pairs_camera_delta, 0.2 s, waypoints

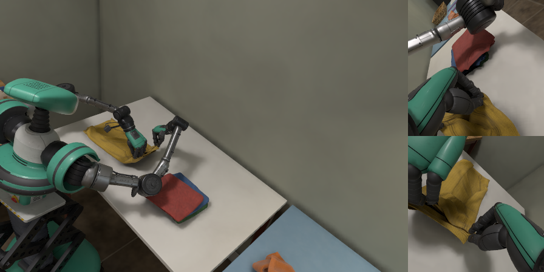R -240 40 1674, -20 76 62, -77 -52 38, 0, tips 16 38 125, 22 53 126, 3 52 125, -13 47 122, -28 49 110. L -333 96 1570, -14 74 66, -78 -49 39, 0, tips 15 -40 125, 21 -51 126, 5 -47 126, -13 -47 122, -28 -49 109. Base. Camera 1197, 18 -77 -61

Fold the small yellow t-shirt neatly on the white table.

R: position x=-11 y=-25 z=-7 rotation rx=+0.0 ry=+0.3 rz=+0.3 thumb thumb_x=+6 thumb_y=+44 thumb_z=-26 index index_x=-3 index_y=-26 index_z=-13 middle middle_x=+2 middle_y=-13 middle_z=-7 ring ring_x=+0 ring_y=+1 ring_z=+0 little little_x=+0 little_y=+0 little_z=+0 | L: position x=-12 y=-24 z=-12 rotation rx=-0.5 ry=+0.5 rz=+0.0 thumb thumb_x=+6 thumb_y=-43 thumb_z=-25 index index_x=-3 index_y=+26 index_z=-13 middle middle_x=+1 middle_y=+12 middle_z=-7 ring ring_x=+0 ring_y=-1 ring_z=+0 little little_x=+0 little_y=-1 little_z=+0 | base forward=+0 left=+0 turn_left=+0.0
